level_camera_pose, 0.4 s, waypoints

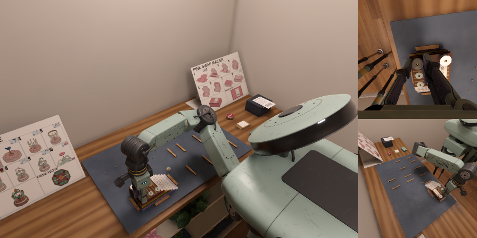R -136 779 560, 0 100 0, -53 0 85, 24. Base. Camera 1685, 0 60 80, 100 -1 0
R466695390500600500447500585024 B500500500

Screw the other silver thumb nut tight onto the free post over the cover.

R466695390500600500527500596020
